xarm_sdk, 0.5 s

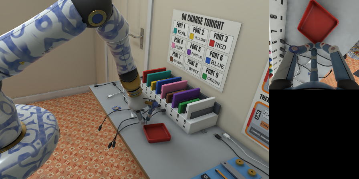R 581 42 837, 34 -5 -94, -93 15 -34, 7, tips 0 -11 146, 11 6 146, -10 6 146. Base. Camera 198 -558 1367, 42 77 -47, 89 -46 4
arm.set_servo_cartesian([581.2, 41.9, 837.4, -160.1, 0.1, -98.9])
arm.set_gripper_position(42)
arm.move_thumb(0.0, -11.4, 146.4)
arm.move_index(10.5, 5.7, 146.2)
arm.move_middle(-9.8, 5.5, 146.5)
base.move(0.0, 0.0, 0.0)

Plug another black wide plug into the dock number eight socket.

arm.set_servo_cartesian([563.5, 106.5, 813.0, -160.0, 0.5, -90.3])
arm.set_gripper_position(35)
arm.move_thumb(0.0, -10.4, 146.4)
arm.move_index(9.5, 5.7, 146.2)
arm.move_middle(-8.8, 5.5, 146.5)
base.move(0.0, -0.2, 0.0)
